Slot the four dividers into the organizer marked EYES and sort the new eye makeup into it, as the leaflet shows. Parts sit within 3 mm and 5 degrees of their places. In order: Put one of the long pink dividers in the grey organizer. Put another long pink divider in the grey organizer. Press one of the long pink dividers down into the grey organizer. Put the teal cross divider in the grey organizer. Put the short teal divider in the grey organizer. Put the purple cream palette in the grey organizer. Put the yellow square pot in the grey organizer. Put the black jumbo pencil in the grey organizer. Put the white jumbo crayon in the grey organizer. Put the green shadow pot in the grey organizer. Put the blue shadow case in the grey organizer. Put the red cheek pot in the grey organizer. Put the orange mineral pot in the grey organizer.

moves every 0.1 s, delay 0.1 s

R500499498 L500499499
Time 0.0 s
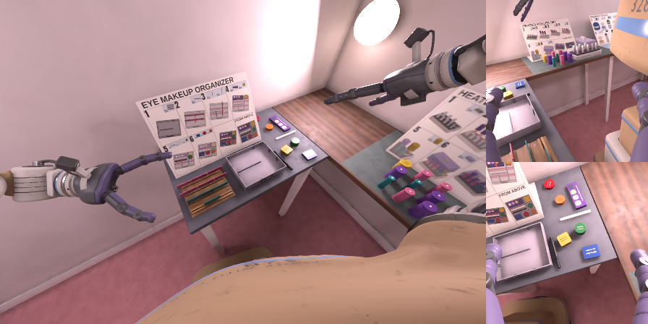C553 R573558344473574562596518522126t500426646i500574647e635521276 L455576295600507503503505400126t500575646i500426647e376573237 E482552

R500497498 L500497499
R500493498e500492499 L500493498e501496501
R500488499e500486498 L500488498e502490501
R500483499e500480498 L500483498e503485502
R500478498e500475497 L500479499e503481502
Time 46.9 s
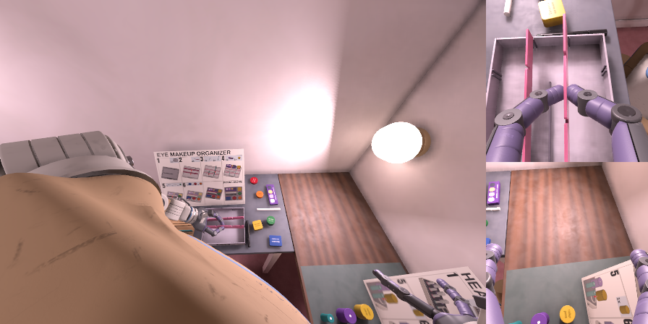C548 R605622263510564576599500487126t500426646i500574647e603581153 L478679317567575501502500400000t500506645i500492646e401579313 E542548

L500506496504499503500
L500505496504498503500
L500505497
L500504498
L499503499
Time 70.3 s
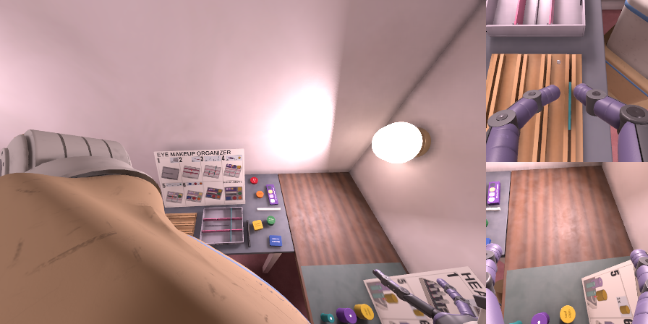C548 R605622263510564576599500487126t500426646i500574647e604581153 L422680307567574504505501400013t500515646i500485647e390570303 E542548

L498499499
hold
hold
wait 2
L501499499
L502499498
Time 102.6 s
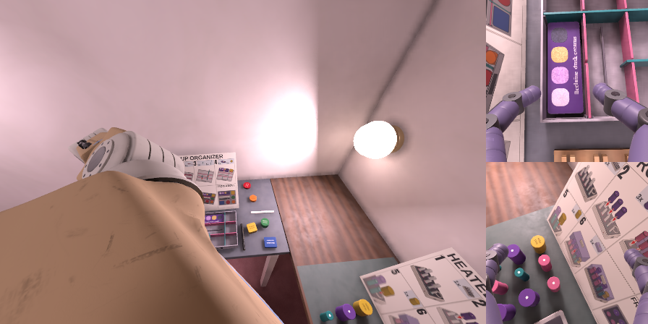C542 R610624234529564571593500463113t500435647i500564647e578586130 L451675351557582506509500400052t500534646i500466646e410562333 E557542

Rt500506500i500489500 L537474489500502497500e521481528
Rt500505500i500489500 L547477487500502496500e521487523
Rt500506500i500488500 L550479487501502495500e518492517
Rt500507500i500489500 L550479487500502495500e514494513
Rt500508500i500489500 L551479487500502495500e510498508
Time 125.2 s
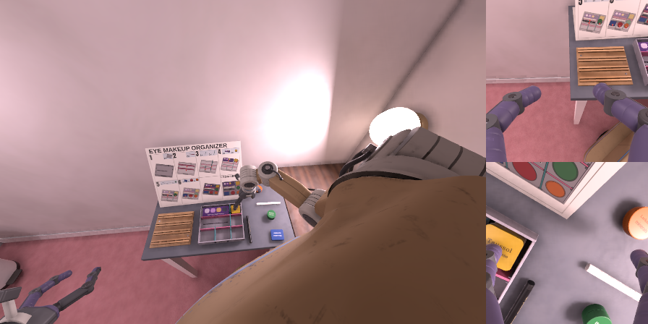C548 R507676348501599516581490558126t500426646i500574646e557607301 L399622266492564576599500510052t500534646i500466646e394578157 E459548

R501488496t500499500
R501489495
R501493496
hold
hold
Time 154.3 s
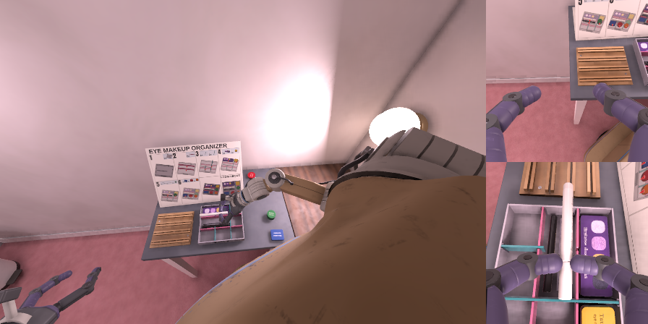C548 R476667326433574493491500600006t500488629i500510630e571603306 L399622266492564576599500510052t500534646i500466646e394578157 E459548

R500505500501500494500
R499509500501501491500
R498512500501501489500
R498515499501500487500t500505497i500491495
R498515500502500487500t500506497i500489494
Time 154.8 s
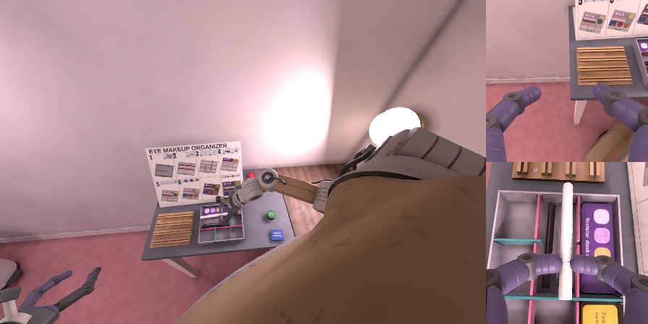C548 R475672326444583495491500600006t500488629i500510630e566603307 L398622266492564576599500510052t500534646i500466646e394579157 E459548

R498513499501500489500t500508496i500488493
R499510499501500492500t500509495i500486491
R500509499501500495500t500508496i500487493
R501507499t500504498i500492496
R501504500t500501499i500497499
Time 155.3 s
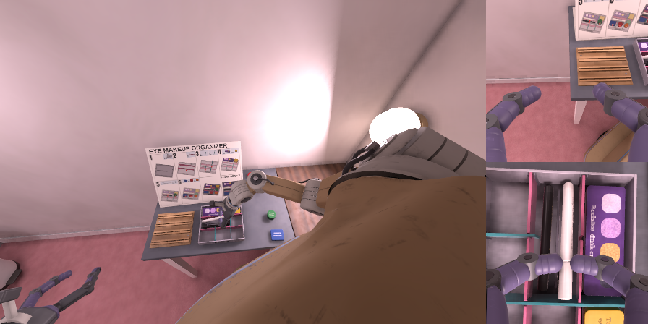C548 R475679326457590496491500600006t500488630i500510630e557604309 L399622266492564576599500510052t500534646i500466646e395578157 E459548

Rt500499500i500501500
Rt500497500i500503500
Rt500495500i500505499
Rt500494501i500507500
Rt500497500i500505500
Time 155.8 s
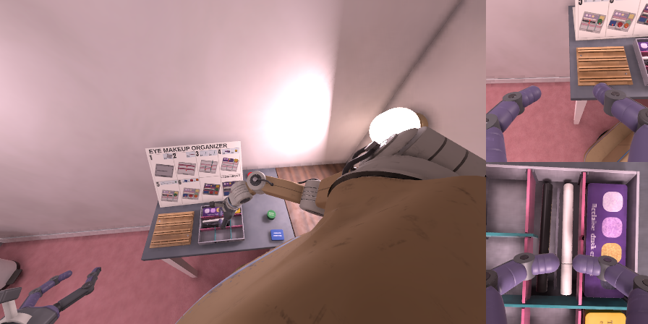C548 R475680326457590496491500600013t500484630i500514630e557604309 L399622266492564576599500510052t500534646i500466646e395578157 E459548

hold
hold
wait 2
R501493499
R501489499500501499500t500495500i500506500
R501490500500504498500t500484503i500517504
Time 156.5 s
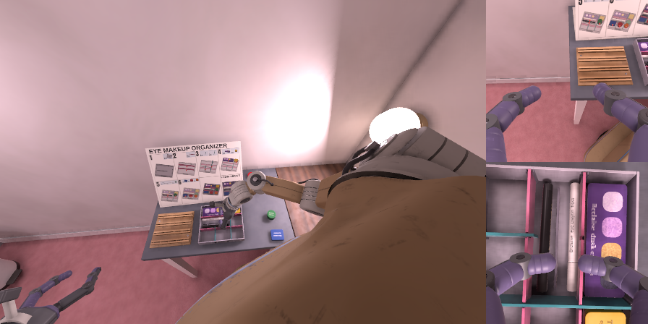C548 R475679326457590496491500600019t500482630i500518631e557604309 L399622266492564576599500510052t500534646i500466646e395578157 E459548

R500494499500508498500t500481510i500526516
R499497499500512497500t500480515
R499497499500515496500
R498497499499518495500
R498497499499519495500
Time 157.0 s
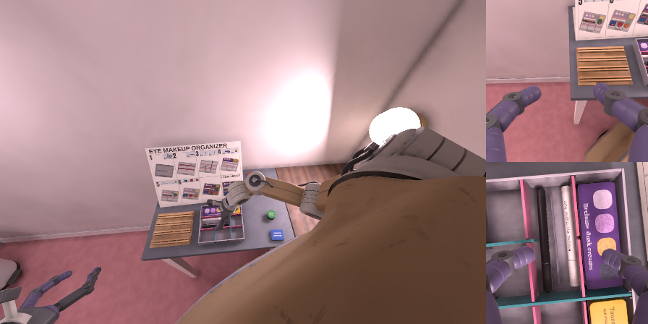C548 R474677326461592503507500600070t500458644i500544646e556605306 L399622266492564576599500510052t500534646i500466646e394578157 E459548

R498497499499519495500
R498497499499518495500t500498500
R498497499499518495500
R498497499499519495500
R499497499498519495500
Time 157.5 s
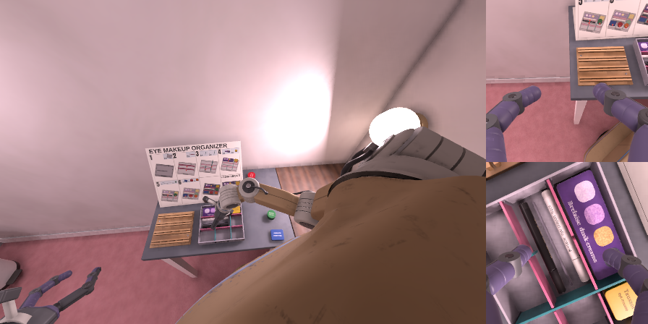C548 R473676326472595512539500592073t500455646i500545646e551607300 L399622266492564576599500510052t500534646i500466646e395578157 E459548

R499497500497518495500
R498497500497518496500
R498497500497519496500
R498497500497518496500
R499497500497518496500
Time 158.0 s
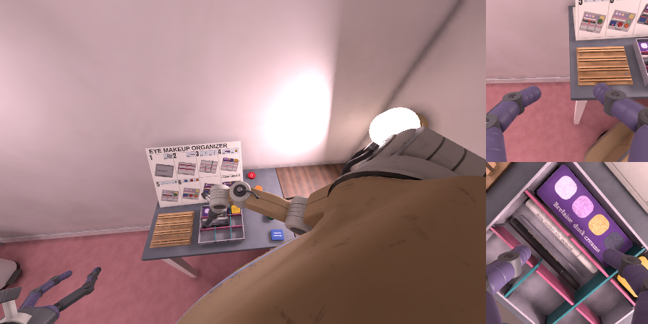C548 R472675326486598513570500571073t500455646i500545647e542608296 L399622266492564576599500510052t500534646i500466646e395578157 E459548

R499497500497518497500
R499497501496519497500
R498497501496519497500
R498497500496518497500
R499497500495518498500
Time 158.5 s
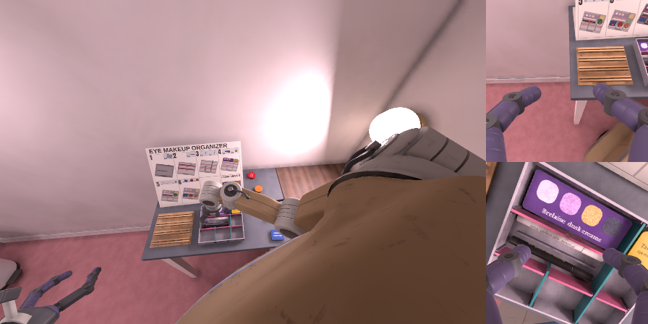C548 R471674326495599510588500548073t500455646i500545647e536607295 L399622266492564576599500510052t500534646i500466646e395579157 E459548

R499497500495518499500
R499498501496518499500
R499498500496517499500
R500501501497513499500
R500505500498508499500
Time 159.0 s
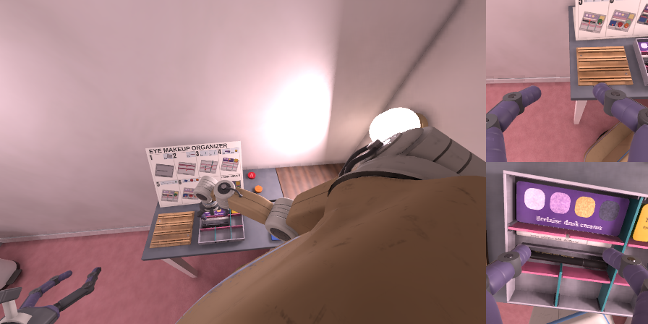C548 R470674327499600502599500517073t500455646i500545647e530605294 L399622266492564576599500510052t500534646i500466646e395579157 E459548

R501510500499504500500
R502513500
R502511500
R501507500500500500500
R501503500
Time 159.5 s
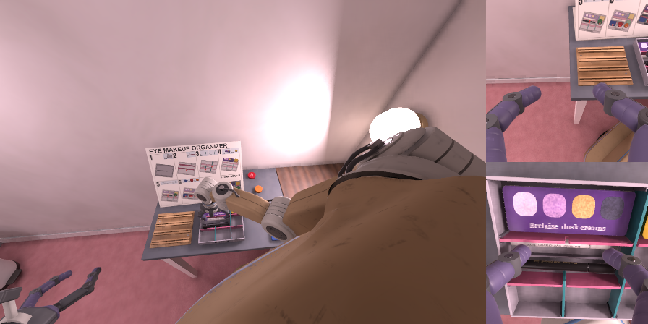C548 R470679326500600500600500510073t500455646i500545647e528604294 L399622266492564576599500510052t500534646i500466646e395579157 E459548

hold
R502499498
R502499496
R502499495
R502499495
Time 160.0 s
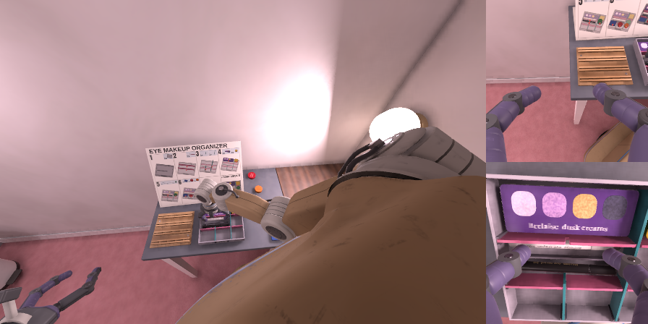C548 R470680326500600500600500510073t500455646i500544646e528604294 L399622266492564576599500510052t500534646i500466646e395579157 E459548

R502499495
R502499495
hold
hold
hold
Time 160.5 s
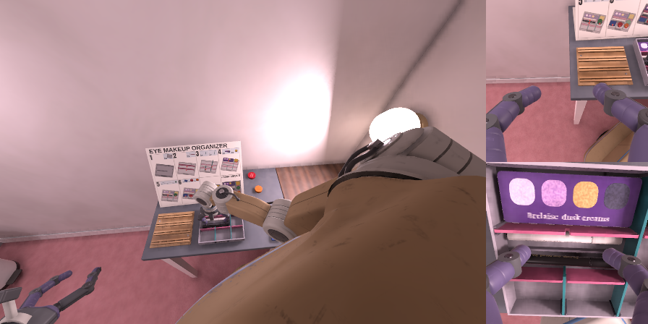C548 R470680324500600500600500510073t500455646i500544646e529605293 L399622266492564576599500510052t500534646i500466646e395579157 E459548

R501498500
hold
hold
hold
R501498500
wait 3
R501497500
R502493500
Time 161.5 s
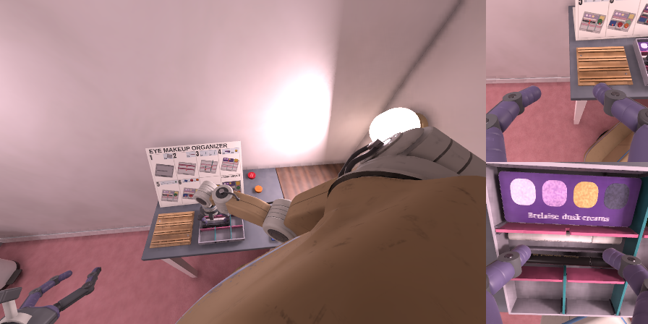C548 R470680324500600500600500510073t500455646i500544646e529605293 L399622266492564576599500510052t500534646i500466646e395579157 E459548

R502490498
R502487492
R502486486
R503489482
R503493482
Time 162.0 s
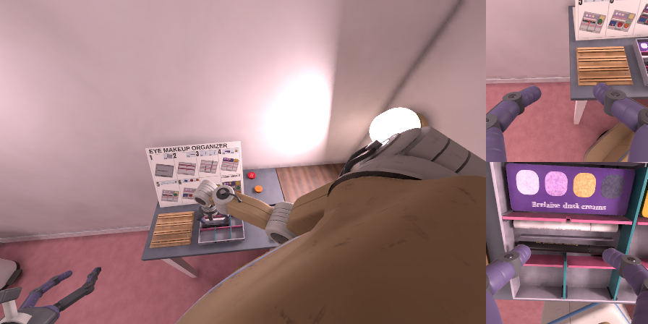C548 R471675321500600500600500510073t500455646i500544647e531606290 L399622266492564576599500510052t500534646i500466646e395578157 E459548

R503497488
R502499495
hold
R501499500
hold
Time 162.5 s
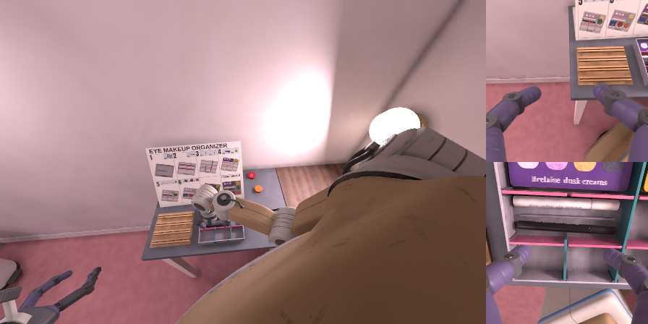C548 R471673316500600500600500510073t500455646i500544647e533607288 L399622266492564576599500510052t500534646i500466646e395579157 E459548

hold
R500499508
R499500517
R497502524
R497504525
R498508519
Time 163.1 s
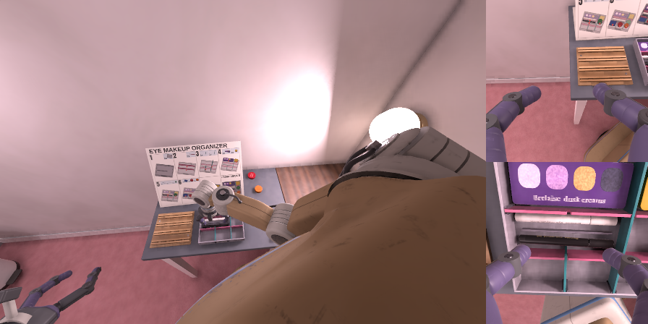C548 R470674323500600500600500510073t500455646i500544647e529605293 L399622266492564576599500510052t500534646i500466646e395579157 E459548

R500512509
R502511501
R502507499
R502504500
R501500500
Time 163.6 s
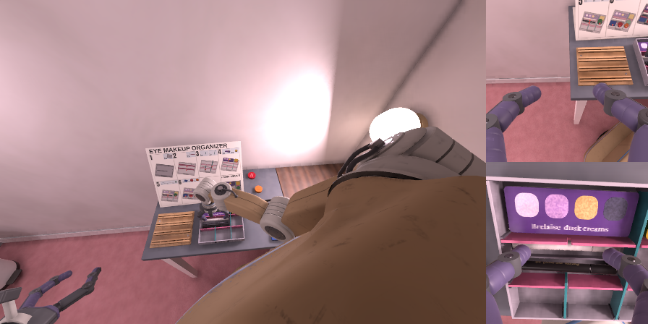C548 R470680326500600500600500510073t500455646i500544647e527604294 L399622266492564576599500510052t500534646i500466646e395578157 E459548

R501499498
R501499497
R502499496
R502499496
hold
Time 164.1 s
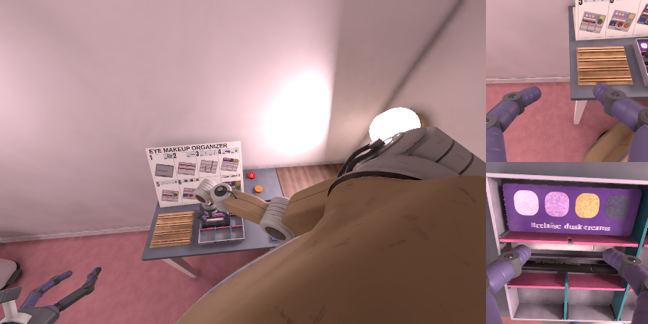C548 R470680326500600500600500510073t500455646i500545646e528604294 L399622266492564576599500510052t500534646i500466646e395579157 E459548

hold
hold
R501498500
hold
hold
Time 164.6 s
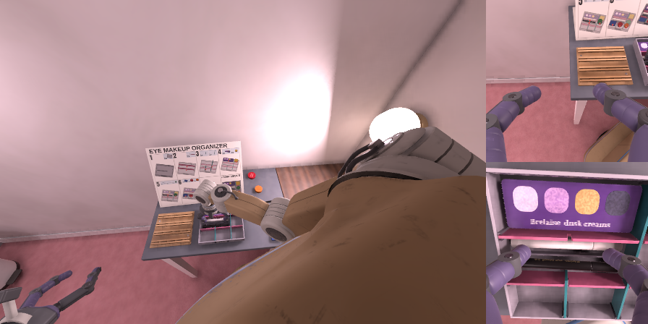C548 R470680325500600500600500510073t500455646i500544646e528604294 L399622266492564576599500510052t500534646i500466646e395579157 E459548

hold
hold
R501498500
hold
hold
R502497500
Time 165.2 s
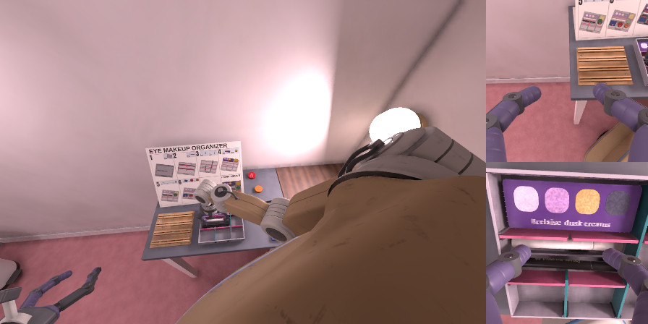C548 R470679325500600500600500510073t500455646i500544646e528604293 L399622266492564576599500510052t500534646i500466646e395579157 E459548

R502495500
R502492499
R501489497
R502486494
R503489486
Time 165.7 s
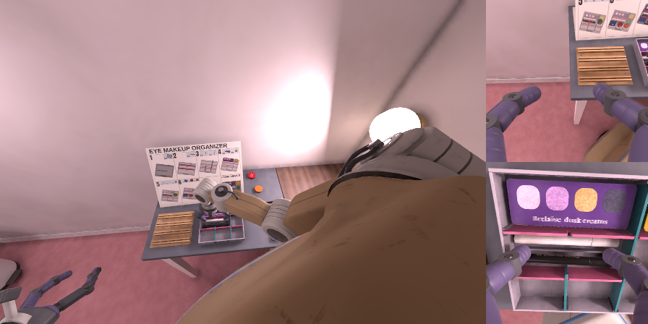C548 R470677325500600500600500510073t500455646i500544646e529605293 L399622266492564576599500510052t500534646i500466646e395579157 E459548

R503492479
R503496479
R503496485
R503498492
hold
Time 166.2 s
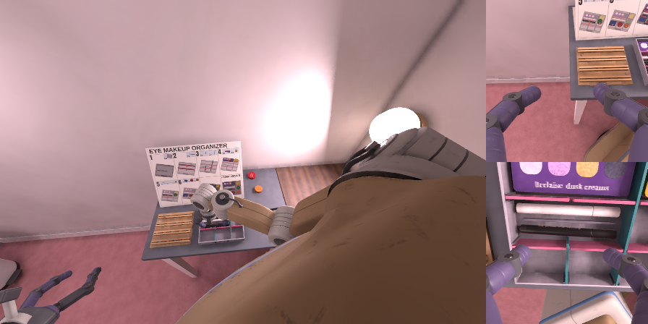C548 R470673317500600500600500509073t500455646i500544646e532607288 L399622266492564576599500510052t500534646i500466646e395579157 E459548

R501499499
hold
R501497500
R501492500
R501484500
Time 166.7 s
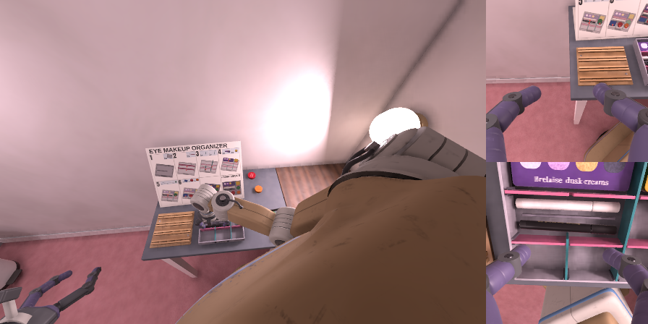C548 R471673316500600500600500510073t500455646i500544646e533607288 L399622266492564576599500510052t500534646i500466646e395579157 E459548

R501476500
R502472500
R502474500
R501480500
R501489500
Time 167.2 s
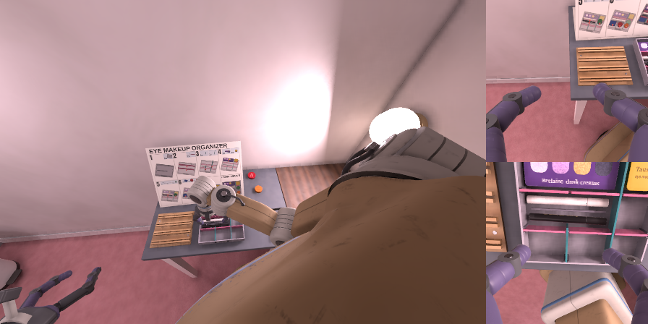C548 R471661316500600500600500510073t500455646i500544647e533607288 L399622266492564576599500510052t500534646i500466646e395579157 E459548

hold
hold
hold
R501499501
R502499510503499502500
R504498525509498505500
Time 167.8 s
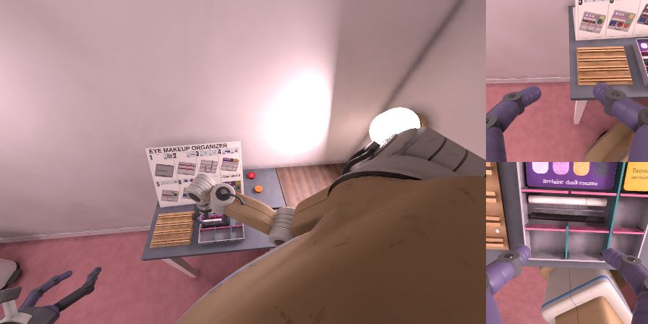C548 R470659316500600500600500510073t500455646i500544646e532607288 L399622266492564576599500510052t500534646i500466646e395579157 E459548

R507495541515495508500
R509489554520492511500
R509481561524488514500
R508471561527484516500e546496531
R507461554529479516500e553489536
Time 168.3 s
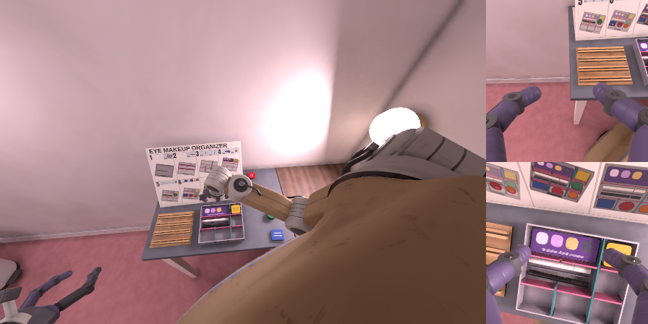C548 R473654342480593531596512526073t500455646i500544647e545608296 L399622266492564576599500510052t500534646i500466646e395579157 E459548

R506455539527473514500e555483536
R505452521524468513500e555477534
R506454502521465510500e553471532
R507461484516465507500e548468528
R510469472511466503500e541465525
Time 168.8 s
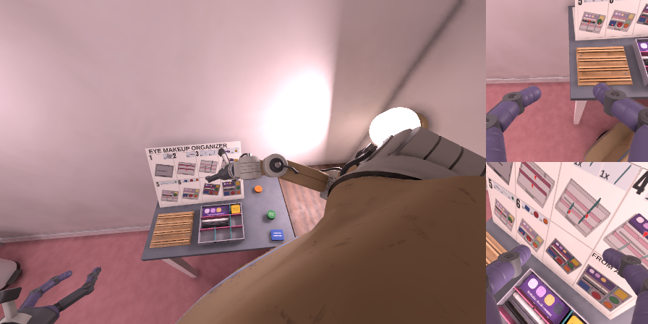C548 R474631355441567545567509574073t500455646i500544647e572598314 L399622266492564576599500510052t500534646i500466646e394578156 E459548

R513478466507468501500e535466521
R515486466504474499500e527470516
R514492471502480498500
R510495480501487498500
R505497490
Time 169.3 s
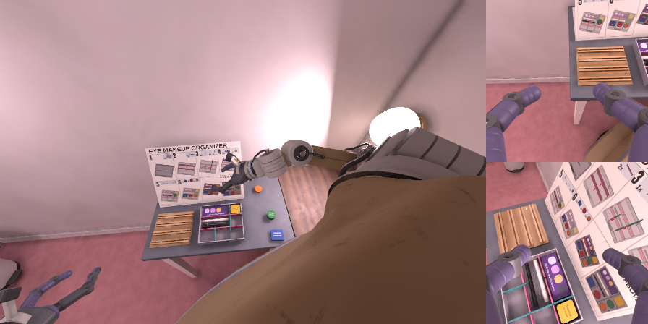C548 R480623339426564521527500596073t500455646i500544647e588583323 L398622266492564576599500510052t500534646i500466646e394578157 E459548

R502499497499498500500
R501499499
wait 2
Rt500498501i500502501
Rt500489502i500511502
Rt500482502i500520501
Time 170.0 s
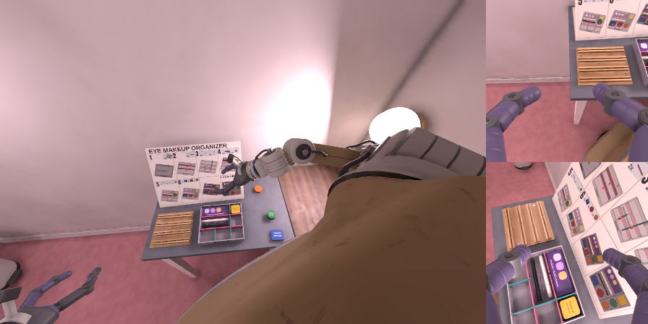C548 R481622338426564518524500597074t500454646i500545647e589581324 L398622266492564576599500510052t500534646i500466646e394578157 E459548

Rt500475499i500524499
Rt500483499i500520498
Rt500490498
Rt500495499
hold
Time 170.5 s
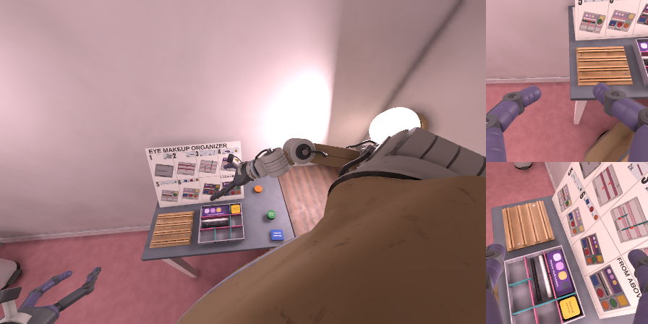C548 R481622338426564518524500597126t500428647i500573647e589581324 L398622266492564576599500510052t500534646i500466646e394578157 E459548

Rt500501500i500497500
R506503499t500513500i500487500
R513509498501499500500t500512500
R520515497t500510500i500489500
R524519497500499500500t500507500i500489500
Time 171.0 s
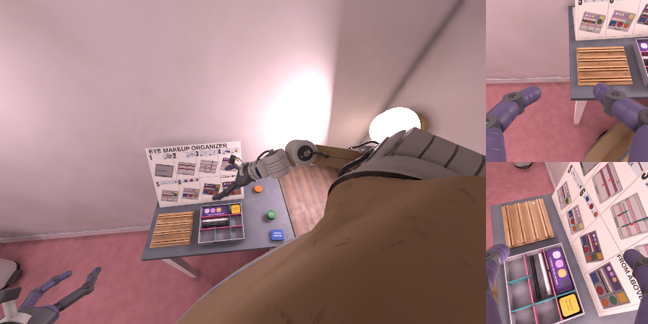C548 R483624337426564518524500597112t500435647i500564647e592580322 L399622266492564576599500510052t500534646i500466646e394578156 E459548

R526520497t500506500i500488500
R527520496t500505500i500488500
R527521497501499500500t500506499i500489500
R526521496t500507500i500488500
R526521497t500508500i500488500
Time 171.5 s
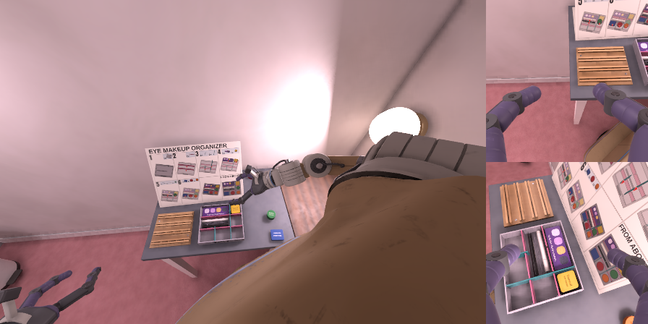C548 R497636336425564517522500598084t500446646i500546647e604575314 L398622266492564576599500510052t500534646i500466646e394579157 E459548

R527522496500499500500t500508500i500490500
R527521496t500508500i500495500
R526520497t500508500i500497500
R526520497500499500500t500508500
R527521496t500500499i500497500
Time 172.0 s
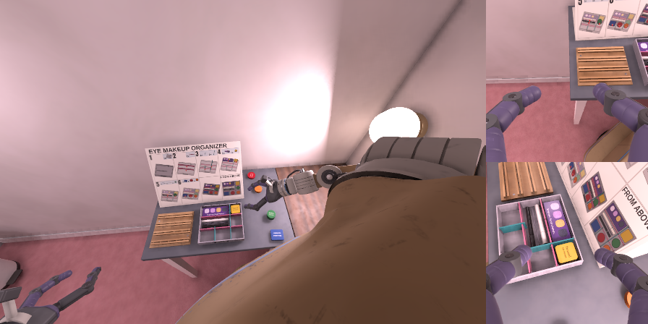C548 R509646335425564516520500598062t500457646i500536647e608572310 L398622266492564576599500510052t500534646i500466646e394579157 E459548

R526521496t500505499i500489498
R526521496t500501500i500499500
R526521496501499500500t500509499i500491498
R526521496t500503501i500505501
R526521496500499500500t500502500
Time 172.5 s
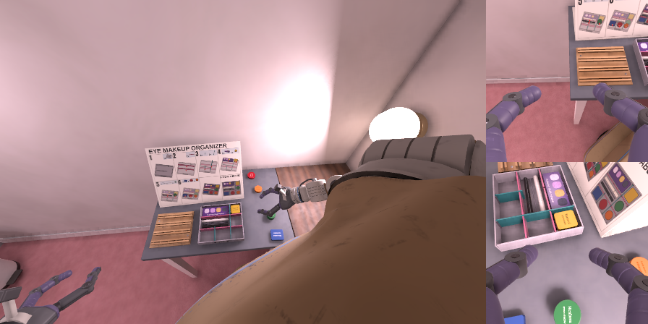C548 R522658333425564515519500598050t500463646i500530646e611572306 L398622266492564576599500510052t500534646i500466646e394579157 E459548

R526521497
R523518497500499500500
R519515497
R512509498
hold
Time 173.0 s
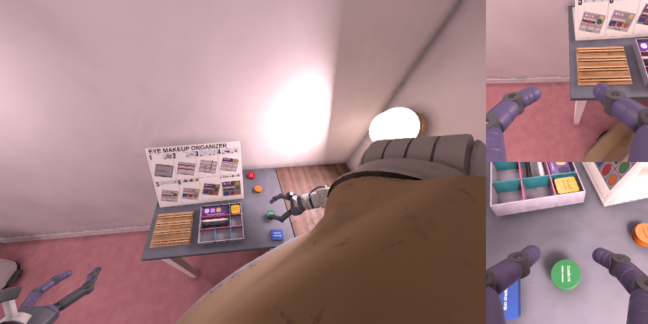C548 R535668332424564513517500599052t500465646i500534647e610574303 L398622266492564576599500510052t500534646i500466646e394579157 E459548

hold
hold
R500506499
R500515498
R500520498
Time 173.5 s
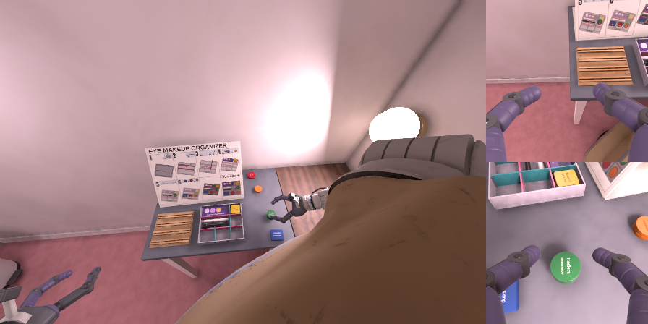C548 R536670332424564513517500598052t500465646i500534647e610575302 L398622266492564576599500510052t500534646i500466646e394579157 E459548

R501521498500500499500
R501517499
R500512499
R500505499
hold
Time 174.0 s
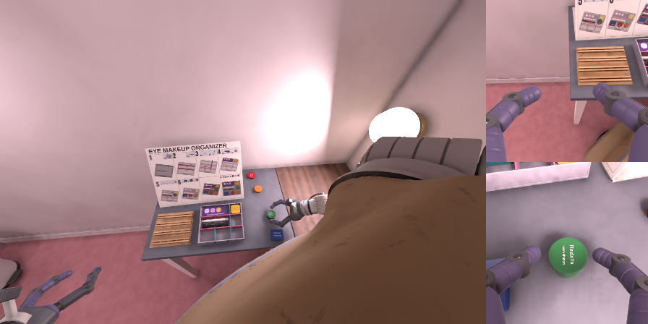C548 R536680331425564513517500599052t500465646i500534647e605583301 L398622266492564576599500510052t500534646i500466646e394579157 E459548

hold
Rt500505500i500495500
hold
Ri500495500
Rt500505500i500494500
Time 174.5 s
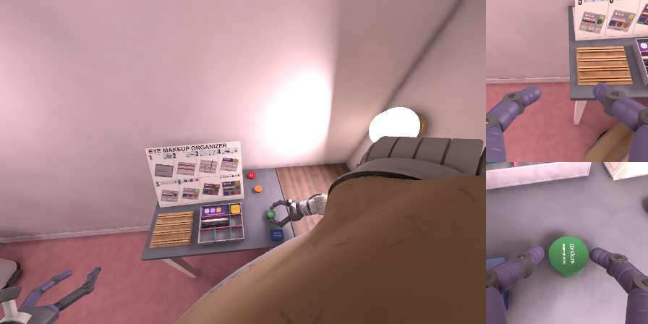C548 R536681331425565513517500598045t500469646i500530647e604583301 L398622266492564576599500510052t500534646i500466646e394579157 E459548

Rt500505500i500494500
Rt500505500i500494500
Rt500501500i500497499
Rt500504499i500492498
Rt500507498i500488496
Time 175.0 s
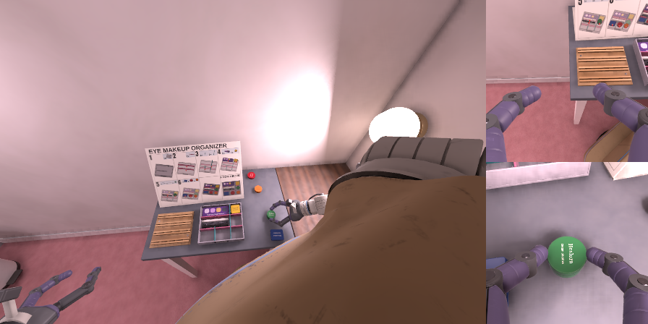C548 R536680331425565513517500598037t500472646i500526647e604583301 L398622266492564576599500510052t500534646i500466646e394579157 E459548

Rt500509497i500486496
R501497499t500510497i500486496
R501490499
R499481499e510485506
R492474498
